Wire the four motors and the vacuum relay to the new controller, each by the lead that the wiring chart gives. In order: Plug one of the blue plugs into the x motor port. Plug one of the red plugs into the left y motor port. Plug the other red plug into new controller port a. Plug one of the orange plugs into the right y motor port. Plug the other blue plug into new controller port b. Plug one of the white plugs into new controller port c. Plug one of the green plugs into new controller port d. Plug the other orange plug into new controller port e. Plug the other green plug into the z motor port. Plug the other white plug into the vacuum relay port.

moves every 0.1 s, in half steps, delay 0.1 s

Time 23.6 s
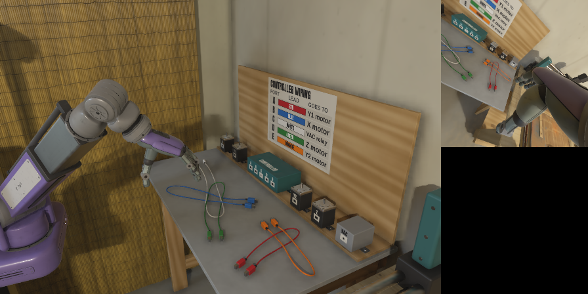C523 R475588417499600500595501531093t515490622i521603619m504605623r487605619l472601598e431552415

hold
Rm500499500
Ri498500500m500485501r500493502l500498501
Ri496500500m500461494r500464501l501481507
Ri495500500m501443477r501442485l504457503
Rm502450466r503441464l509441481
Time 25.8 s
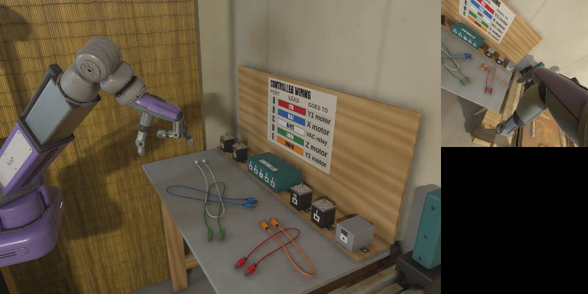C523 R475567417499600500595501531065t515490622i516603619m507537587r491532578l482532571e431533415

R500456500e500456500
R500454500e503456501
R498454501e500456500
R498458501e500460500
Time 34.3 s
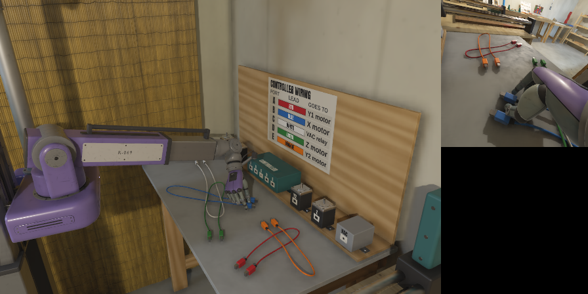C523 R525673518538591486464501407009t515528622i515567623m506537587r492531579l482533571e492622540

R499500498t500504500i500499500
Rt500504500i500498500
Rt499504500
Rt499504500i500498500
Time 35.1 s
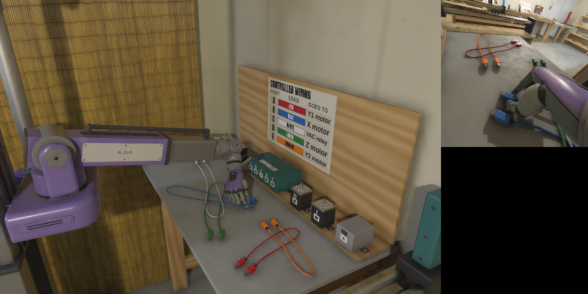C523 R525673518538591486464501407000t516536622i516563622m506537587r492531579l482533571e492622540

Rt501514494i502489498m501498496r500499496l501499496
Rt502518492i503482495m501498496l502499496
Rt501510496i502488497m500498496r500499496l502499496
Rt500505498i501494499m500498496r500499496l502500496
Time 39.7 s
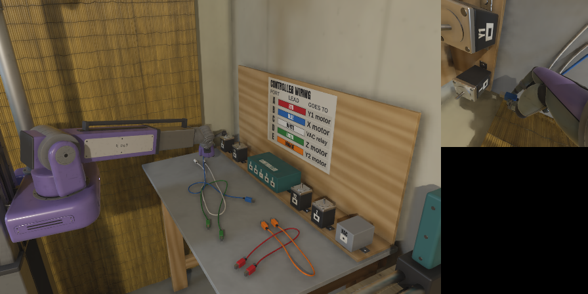C523 R486660635494509599503600492000t516539621i516562622m507533570r492529564l483530556e468619567

R520528540
R519518519
Rt501516494i502485496m500500499l501501500
R504500499t501510496i502491498
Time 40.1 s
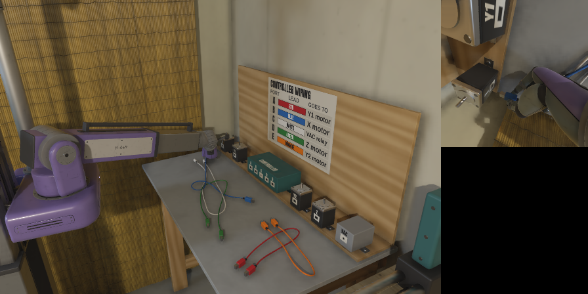C523 R489665643495504600502600496000t516539621i516562622m507533570r492529564l483530556e472627575

Rt501508497i501493498
Rl500500501
hold
hold
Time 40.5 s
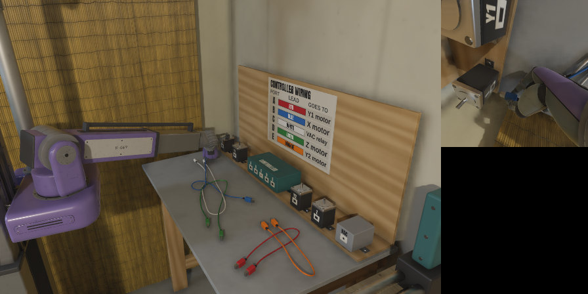C523 R490665643495504600502600496000t515539621i516563622m507533570r492529564l483531556e472627575

R499498498
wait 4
R506502500502508506500
R513504502503516508500
R516502503502514506500
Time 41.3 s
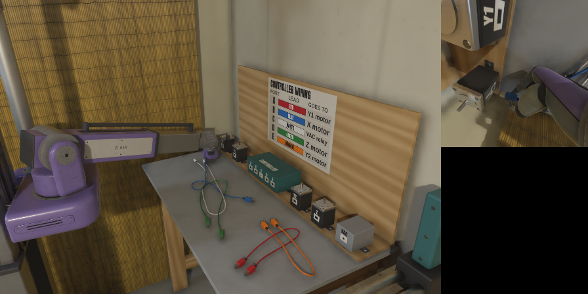C523 R491665643498503600499600497000t515539621i516564622m507533570r492529564l483531556e473627575

R515498501
R511496501
hold
hold
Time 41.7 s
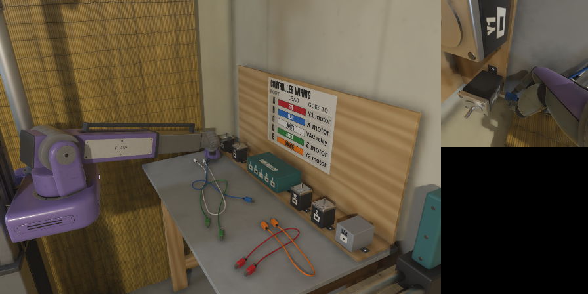C523 R494666644503503600498600497000t515539621i516564622m507533570r492529564l483531556e474628576

R499498498
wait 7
R504498501498500501500
R510498503497500503500
R513498506
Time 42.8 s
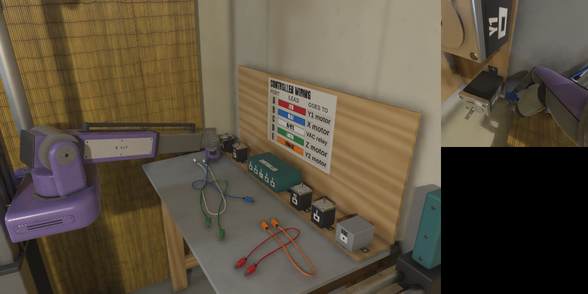C523 R494666644503504600497600496000t515539621i516564622m507533570r492529564l483531556e474628577

R515498506
R510496503
Rt502508497i501490498l501500501
Rt503510497i502488498
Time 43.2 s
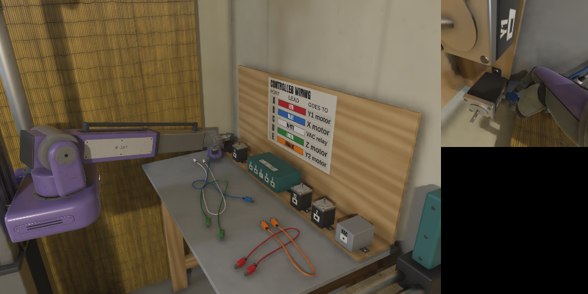C523 R496666645502505600496600495000t514539621i516564622m507533570r492529564l483531556e477628578

Rt502512496i502486497
Rt503514495i503484496
Rt503516493i503481495
Rt503518492i503479494
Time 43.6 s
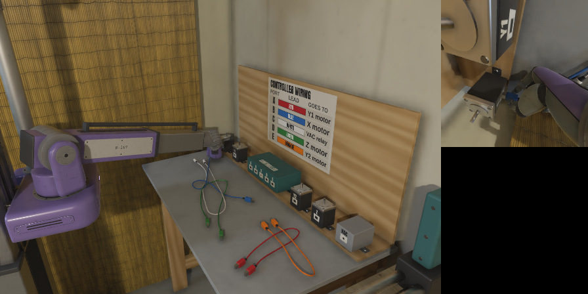C523 R496666645502505600496600495000t514540621i516564622m507533570r492529564l483531556e477628578

R504496501t504518492
R507496502
hold
hold
hold
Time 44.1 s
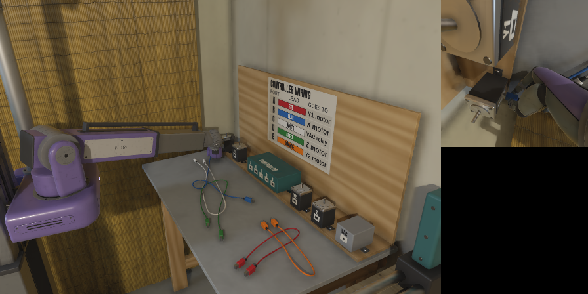C523 R497666645502505600496600495000t514540621i516563622m507533570r492529564l483531556e477628579

R505496502t504522490i504475492m500500501
R506494504t506532481i507464484
R506494504t507534480i507462483
R508492506t508533479i508461482
R511490507m500500499
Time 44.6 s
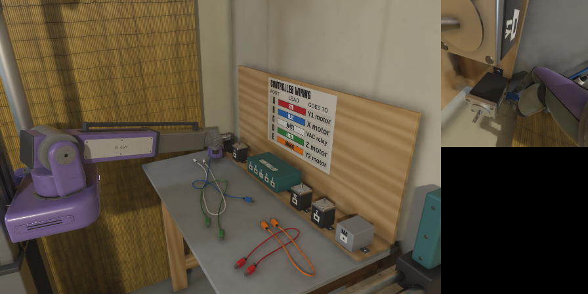C523 R497666646502505600496600495000t513541621i516563622m507533571r492529564l483531556e478628579

R515488507
R517490507
R517492507
R517492507
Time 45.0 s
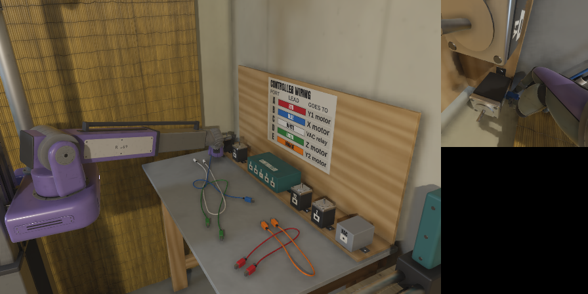C523 R499665647502505600496600495000t513543620i515565623m507533570r492529564l483531556e480627580

R518490509
R515492507
hold
R505494502t509530482
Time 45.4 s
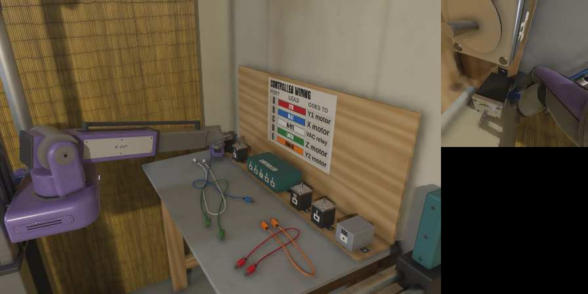C523 R499665647502505600495600495000t511544619i515566623m507533570r492529564l483531556e480627580

R500496500
R498496501
R497496499
hold
